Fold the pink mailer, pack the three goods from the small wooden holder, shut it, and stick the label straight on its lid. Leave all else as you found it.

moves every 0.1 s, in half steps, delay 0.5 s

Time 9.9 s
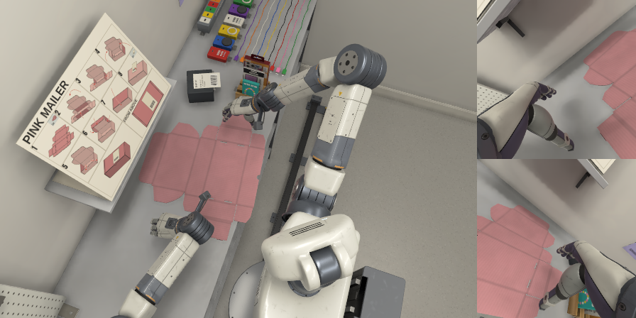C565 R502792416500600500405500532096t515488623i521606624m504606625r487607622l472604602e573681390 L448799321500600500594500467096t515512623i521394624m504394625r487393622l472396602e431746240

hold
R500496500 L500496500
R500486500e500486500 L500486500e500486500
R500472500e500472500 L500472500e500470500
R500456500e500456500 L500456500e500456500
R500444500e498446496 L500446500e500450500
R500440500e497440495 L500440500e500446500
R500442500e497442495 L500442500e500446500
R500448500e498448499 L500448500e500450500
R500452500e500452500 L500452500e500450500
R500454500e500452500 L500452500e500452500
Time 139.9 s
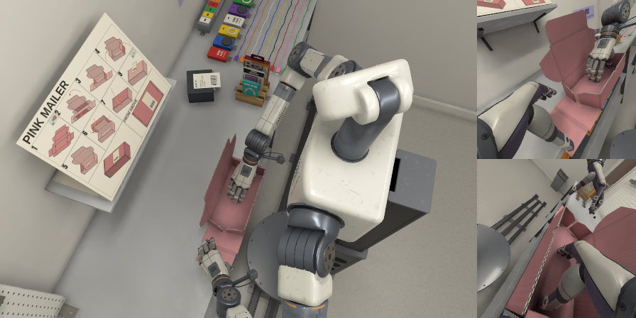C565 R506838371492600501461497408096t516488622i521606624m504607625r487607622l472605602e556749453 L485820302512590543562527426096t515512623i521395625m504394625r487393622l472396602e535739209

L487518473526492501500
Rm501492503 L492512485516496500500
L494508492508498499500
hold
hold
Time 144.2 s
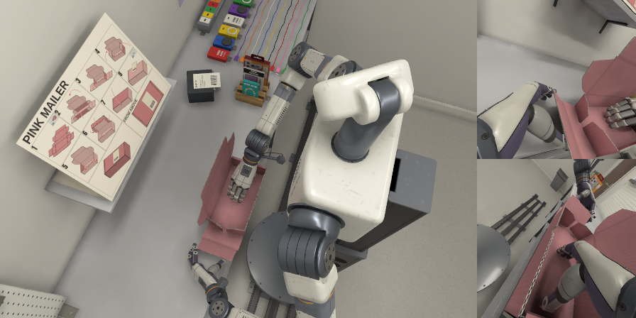C565 R506838371492600501461497408096t517488622i521606624m504606625r487607622l472605602e557749453 L477826307527551581596490474096t513510624i521395624m504394625r487393622l472396602e550760228

Rm501496502 L514488539487482478500t501501500e533530526
Rt499504501 L513490543484478478500t502501500e572554552
L510490546481474476500t501501500e581564571
Rm501496502 L513492552476480482500t499500500e569564579
L516494554473492495500e546556575
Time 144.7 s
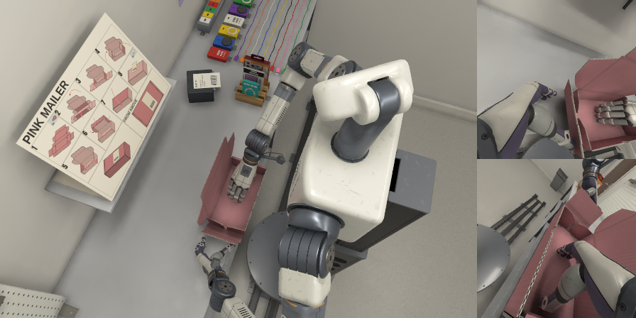C565 R506838371492600501461497408096t517488622i521606624m504605625r487607622l472605602e557749453 L483822315537553576591463481096t518512623i520398625m504394625r487393622l472396602e532750216

Rm501497502 L519498551468500509500
Rt499503501 L517502544467500519500t500499500
L516508533469496526500
L515512526472490529500
Rm501498502 L514516520474490533500t501500500
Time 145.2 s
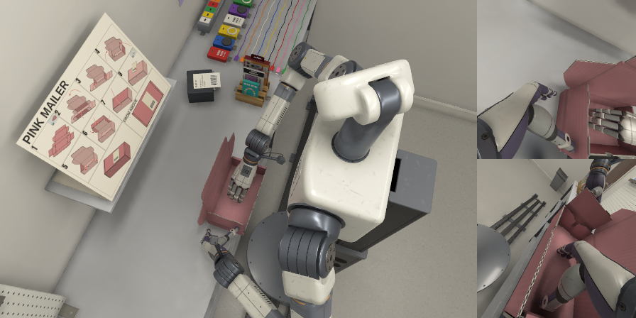C565 R506838371492600501461497408096t517489622i521606624m504606625r487607622l472605602e557750453 L487820325534560573586450501096t516514623i520398625m504394625r487393622l472396602e547762230

Rt498504501 L512518516473492534500
Rt498504500m501499501 L512520513471494533500e559500554
L509520511471496533500e534500535
L506518508468498533500e510502516
L505518507468500533500t500499500e496504507
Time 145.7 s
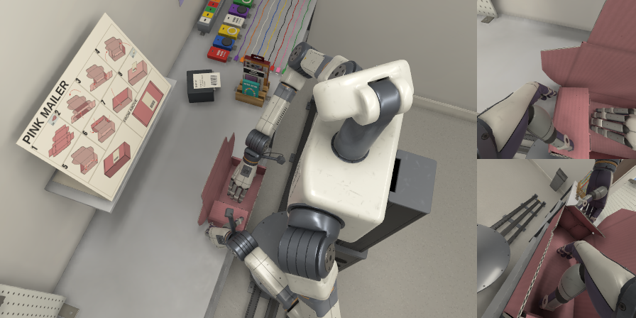C565 R506838371492600501461497408096t517488622i521606624m504605626r487607622l472605602e557749453 L489822332517580557594469515096t515512623i520398625m504394625r487393622l472396602e561769247

L503514505476500524500e492506503
Lt500498500
Rt498503501 Lt499497501
Lt498497501
Lt498496501
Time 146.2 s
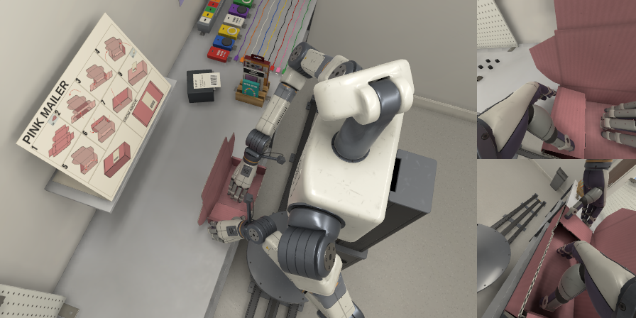C565 R507838371492600501460498408096t516489622i521606624m504606625r487607622l472605602e557749453 L490825333492592537598500522096t516513622i520398625m504394625r487393622l472396602e568769254

R503520505 Lt497495501
Rm502499502 Lt497494501
Rt497503500
Rt497503500 Lt497496500
L497504497499502502500
hold
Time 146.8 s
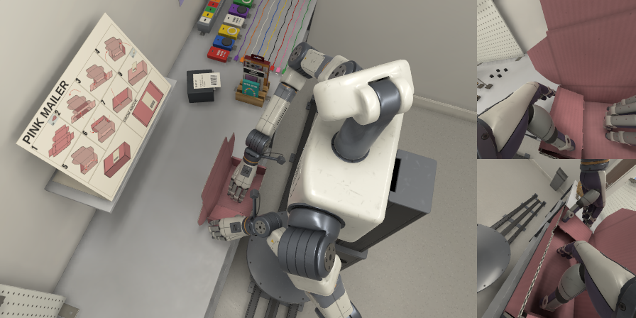C565 R507838371492600501460498408096t516489622i521606624m504606625r487607622l472605602e557750453 L490826333487594533597506522096t517513623i520398625m504394625r487393622l472396602e567770254

Lt496498500
L497504500
Lt495498500
Rm502499501 L497504500497500500500t495496500i501498499m500501500r500502500l500501500
Rt496503500 L497506503488494505500e495508514
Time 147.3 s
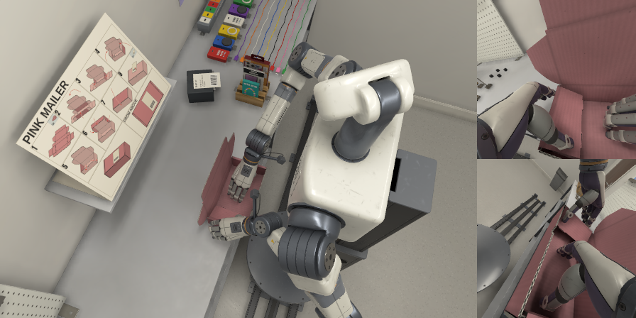C565 R507838371492600501460498408096t516489622i521606624m504606626r487607622l472605602e557750453 L491826333487594532598506521096t517509623i520398625m504394625r487393622l472396602e567770254

L498506506476488509500t495496501i500499500m500503501r500502500l500501501e488516532
L496508510467486511500t496496501m500502500l501502502e480522544
L496508510463484512500t497495501m500502500r500502500e475524550
L495510509463486515500t498496501l500501501e466526548
L496510507463490518500t499497501m500501500e462524541
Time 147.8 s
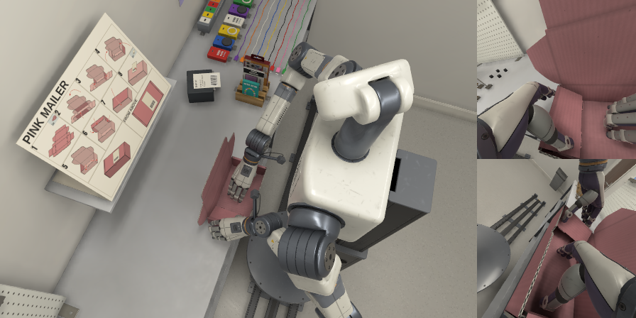C565 R507838371492600501460498408096t516489622i521606624m504606626r487607622l472605602e557750453 L491827333487594531597507521096t516509623i521398626m504394625r487394622l472397603e567770255

L496512502464498519500t500497501e466518526
Rm502498501 L497512495466508518500t501497500
L498512487473522513500t501497500
Rt496503501 L499508483479532509500
Rm501498501 L499504483486538504500t500499500i500501500e489488443
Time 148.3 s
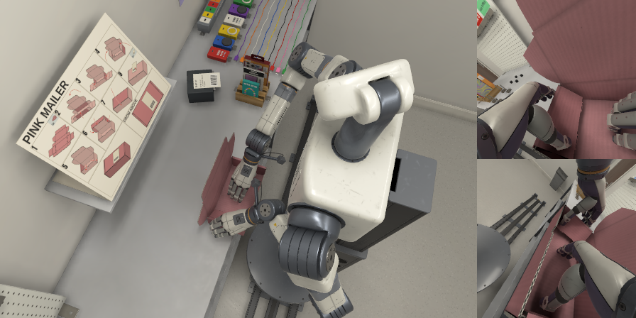C565 R507838371492600501460498408096t516489622i521606624m504607625r487607622l472605602e557750453 L490828334475597504593522529095t512507623i521397625m504397625r487397622l472399604e561775265

L499502483490540499500e488484434
Rt495504500 L499504480493542496500
L497504479495544496500t489498501i502500500
L497504482495538496500t488499501i503501501
L498502485497532497500t479499501
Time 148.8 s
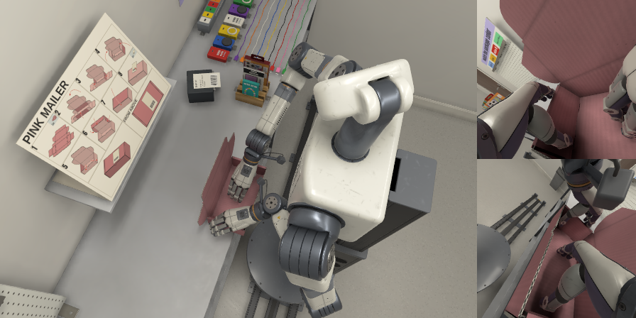C565 R507838371492600501460498408096t516489622i521606624m504606625r487607622l472605602e557750453 L490829332463592488592538510094t519506623i520397625m504397625r487397622l472398604e557776261

Rm502497502 L499502489496522499500t476500501
L499504492496516499500t474500500i504503501
Lt472500499i505504501
Lt472499497
Lt470499497i506504502
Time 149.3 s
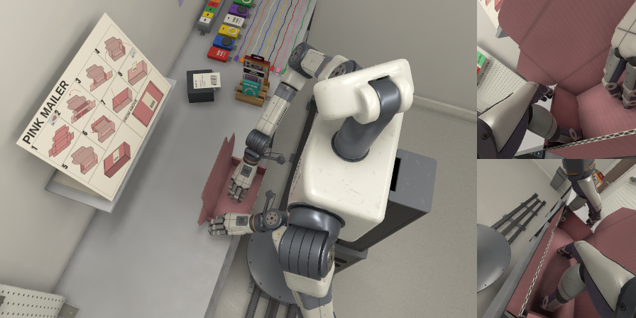C565 R507838371492600501460498408096t516490622i521606624m504607625r487607622l472605602e557750453 L489829329463593496592536483091t534503623i518396624m504397625r487397622l472398604e552772248

Rm501495502 Lt470499497i506504502
Lt470498497i507505502
Rm501494502 L501502496t469498496i507506502
Rm501493502 Lt468498495i507507502
Li508507502
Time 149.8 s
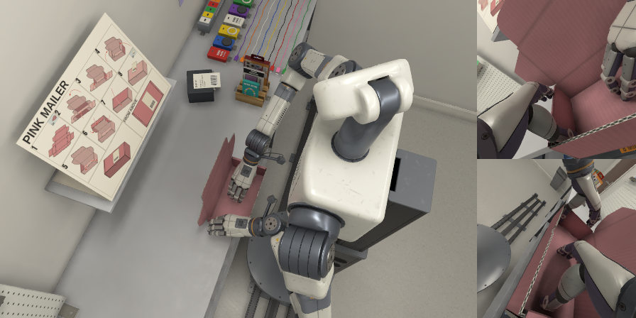C565 R507838371492600501460498408096t515491622i521606624m504608625r487607622l472605602e557750453 L489829329463593498591536479091t526502624i517396624m504398625r487397622l472398604e551771246

Lt468498495
Rm501492502 Lt471498496i509506502
Lt472498496
Rt496502500m501491502 Lt473499496i509507502
Lt474499497i510507503
Rm501491502 Lt475499497
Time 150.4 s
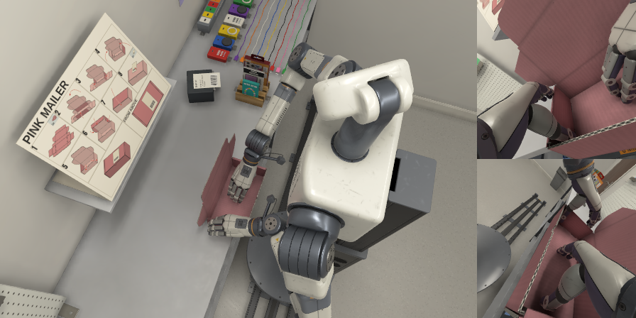C565 R507838371492600501460498408096t515491622i521606624m504608625r487607622l472605602e557750453 L489829329463593499591536481090t524503625i518397624m504398625r487397622l472398604e551771246

Rt497502500m501490502 Lt475499497i510508502
Lt476499498i510509502
Lt474498497
Rt497502501 Lt475498498i510508502
Rm501490503 Lt476499498i509509502
Lt477499498i509510502
Rm501490502 Lt478499499i509511503
Lt479499499i508511503
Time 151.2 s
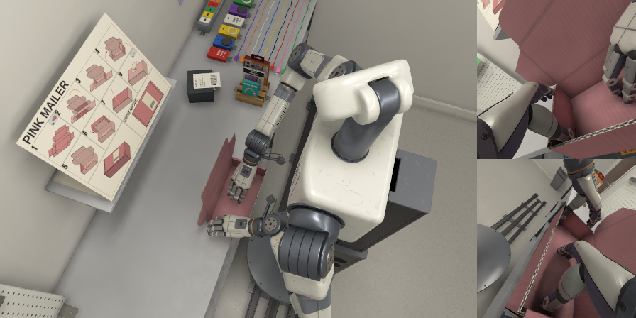C565 R507838371492600501460498408096t515490622i521606624m504608625r487607622l472605602e557750453 L489829328463593498591536480091t526504625i520398625m504398625r487397622l472398604e551771246

Lt479499499i508512503
Li508513503
hold
hold
hold
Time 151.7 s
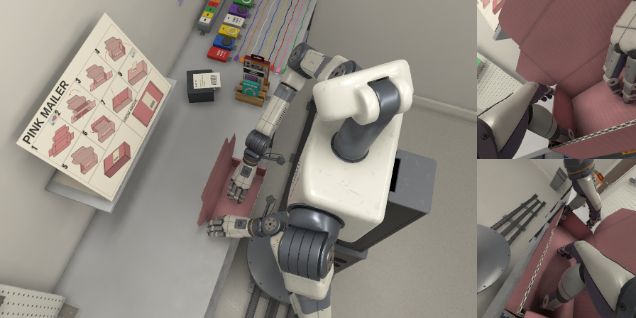C565 R506838370492600501460498408096t515489622i521606624m504606625r487607622l472605602e557750453 L489829328462593498591536480091t528504624i521399626m504398625r487397622l472398604e551771246

Lt478498499i507512502
hold
Lt477498499i507511502
Li508510502
Li507510502
hold
Lt476497499i507512503m500501500r500501500l500501500
L504504501497504500500t475497499
Rt498503500 L503504503498492506500t475495500i507514503m500503500r500502500l500501501
L500504506497486513500i507512503m500502500l501503502
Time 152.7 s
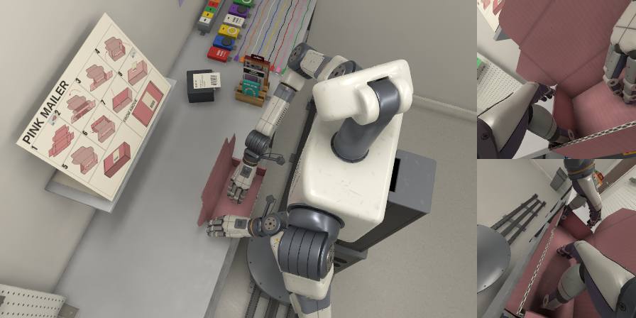C565 R506838370492600501460498408096t515490623i521606624m504606625r487607622l472605602e557750453 L488829328462593497591537481091t527505624i521400626m504398625r487397622l472398604e551771246

L499502504497488521500t481493501i504508502m500503500l500498499
L496498507496496529500t491496500i499503500m500503500r500503500l500502501
L493496508500506534500t495494500i497499499m500504500r500504500l500503501
L492494509502518531500t497494500i498496498
L492494509503526527500t497493500m500502500r500503500
Rm502489503 L495496509504534520500t497489502i500495499m500503500
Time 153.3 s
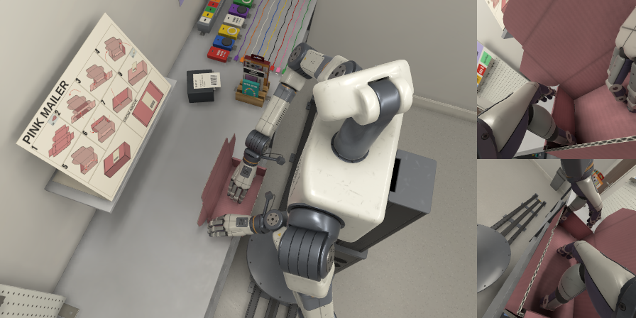C565 R506838371492600501460498408096t515490622i521606624m504607625r487607622l472605602e557750453 L488828329456590493590543492091t519508624i524403627m504400625r487399622l472400605e555773253

L496498507504538511500t497488502i500497499m500503500l499498499
L499500504503536503500t497487502i500499500m500503501
L500500503502528501500t496489501i500502500m500502500l499497499
Rm501488502 L499502502502518501500t496490500i500503500m500502500
L497502500500512500500t496491500i500503500
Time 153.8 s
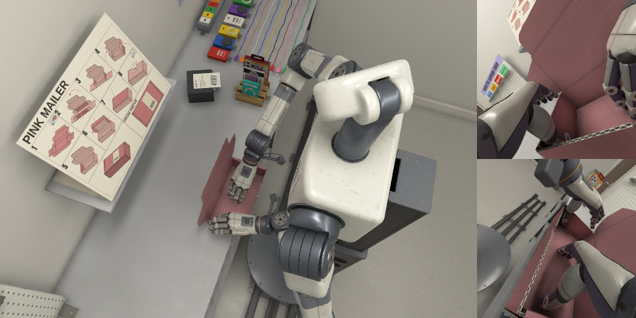C565 R506838371492600501460498408096t515490622i521606624m504607625r487607622l472605602e557750453 L487826331437578501577562484085t519505624i521404627m504405625r487404622l473407608e551773250

Lt495507499i500496499m500497500
L496500499t494511498i500500498
Lt492512498
Rm501488501 Lt492510498
Lt491509498
